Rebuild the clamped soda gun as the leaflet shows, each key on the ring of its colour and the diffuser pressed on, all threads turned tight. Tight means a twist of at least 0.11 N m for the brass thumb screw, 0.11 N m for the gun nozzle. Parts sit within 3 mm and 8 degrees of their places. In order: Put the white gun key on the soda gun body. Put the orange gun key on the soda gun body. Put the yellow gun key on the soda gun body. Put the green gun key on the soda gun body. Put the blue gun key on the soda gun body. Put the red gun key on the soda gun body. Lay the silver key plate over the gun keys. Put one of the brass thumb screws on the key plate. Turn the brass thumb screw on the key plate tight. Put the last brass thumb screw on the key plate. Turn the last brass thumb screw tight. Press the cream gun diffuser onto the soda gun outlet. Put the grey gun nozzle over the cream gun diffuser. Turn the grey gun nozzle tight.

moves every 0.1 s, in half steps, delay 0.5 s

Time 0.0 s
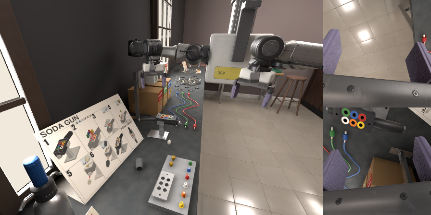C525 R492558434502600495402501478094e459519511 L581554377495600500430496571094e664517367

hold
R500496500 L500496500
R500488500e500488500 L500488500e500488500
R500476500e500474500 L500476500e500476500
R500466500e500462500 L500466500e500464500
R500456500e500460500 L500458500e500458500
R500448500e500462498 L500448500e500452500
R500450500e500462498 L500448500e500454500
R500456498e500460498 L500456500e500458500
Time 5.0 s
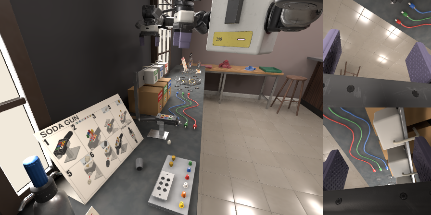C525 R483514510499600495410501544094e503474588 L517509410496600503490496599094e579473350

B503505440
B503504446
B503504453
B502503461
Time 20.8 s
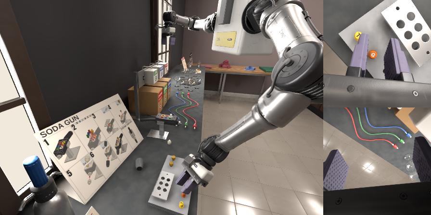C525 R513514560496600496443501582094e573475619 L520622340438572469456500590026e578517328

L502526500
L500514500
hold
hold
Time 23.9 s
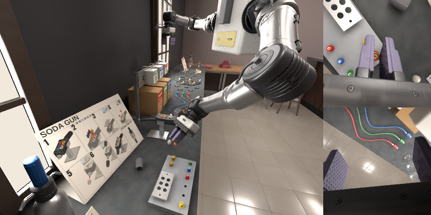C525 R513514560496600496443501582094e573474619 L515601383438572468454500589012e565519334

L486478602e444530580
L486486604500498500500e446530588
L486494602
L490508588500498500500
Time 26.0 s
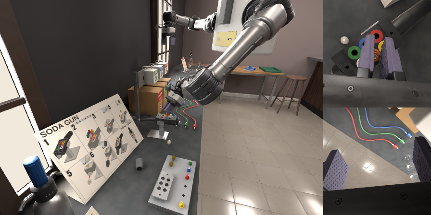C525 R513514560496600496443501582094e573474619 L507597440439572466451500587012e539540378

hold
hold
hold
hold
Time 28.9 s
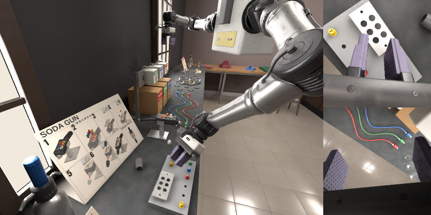C525 R513514560496600496443501582094e573474619 L515607352437571468454500589026e576512326

L502520494500500500500
hold
hold
L498500500
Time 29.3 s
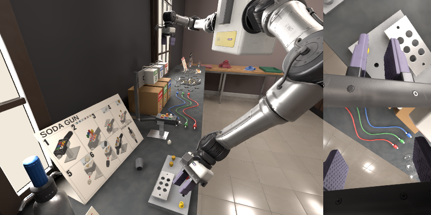C525 R513514560496600496443501582094e573474619 L517617332437571468455500589026e580513325

hold
L500502500
L500512500
L500524502
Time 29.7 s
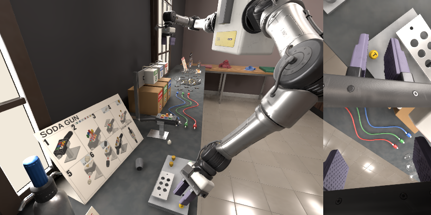C525 R513514560496600496443501582094e573474619 L517622330437571468456500590026e578516327

L498528502
L498526502
L500516500
hold
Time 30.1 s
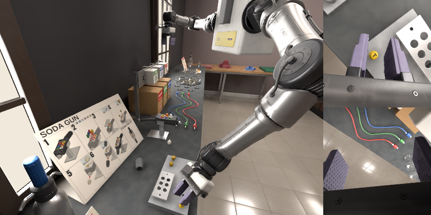C525 R513514560496600496443501582094e573474619 L517622330437571468455500590026e578516327

L500500500
L500498500500500500482
hold
L500500500
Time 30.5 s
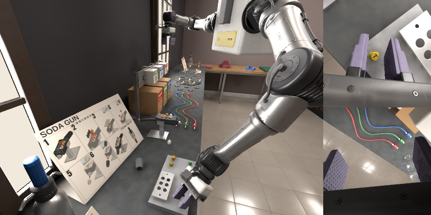C525 R513514560496600496443501582094e573474619 L517628330437571468456500590026e577521330

hold
hold
hold
hold
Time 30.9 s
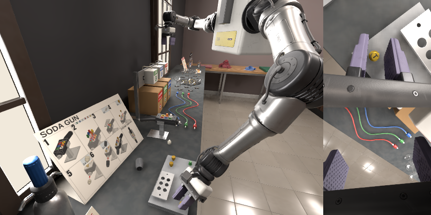C525 R513514560496600496443501582094e573474619 L517628330437571468455500590026e577521330

hold
L500484500
L500466502
L498442516
L494428536
L490438564
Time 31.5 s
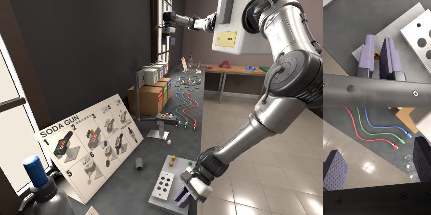C525 R513514560496600496443501582094e573474619 L517628330437571468455500590012e577521330

L488456586e482488500
L486468600500498500500e468504510
L484470602e466514516
L484470600e462516520
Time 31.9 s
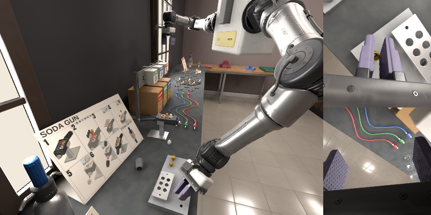C525 R513514560496600496443501582094e573474619 L517619333437571468455500589012e579516327

L484470598
L484472600500498502500
L486472600
L488470600
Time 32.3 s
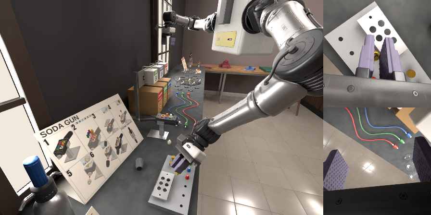C525 R513514560496600496443501582094e573474619 L514609352437571468455500589012e576512326

L486470598e446524542
L484470598500498500500
L484470600
L486470600
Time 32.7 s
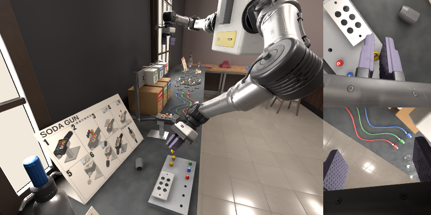C525 R513514560496600496443501582094e573474619 L511602374437570467454500589012e567516331

L486472598
L486474600502498500500e446526572
L486480602e446526580
L484488602500498500500
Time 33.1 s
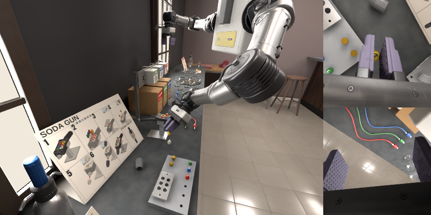C525 R513514560496600496443501582094e573474619 L508596396437570466453500588012e556522341

L486496600
L488508588
L490518568500498500500
L496528538
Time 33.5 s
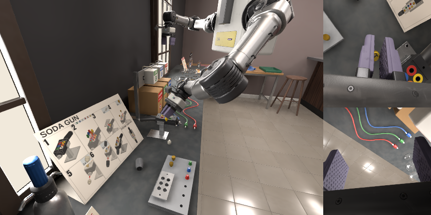C525 R513514560496600496443501582094e573474619 L505590418438571466452499588012e545529355

L498530514
L500518502
L500506500
hold
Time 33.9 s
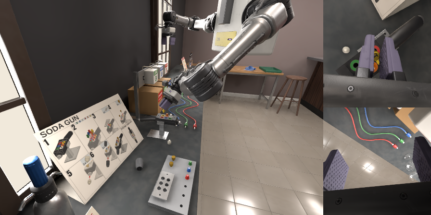C525 R513514560496600496443501582094e573475619 L502590438438570465451500587012e536535374

hold
hold
L500504500
L500510500
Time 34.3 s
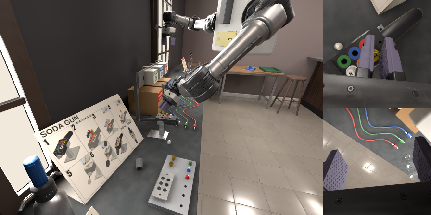C525 R513514560496600496443501582094e573474619 L502595442438570465450500587012e536539380

L500512500
L500512500
L500512500
L500510500
L500508500500500500510
L498506500500500500507
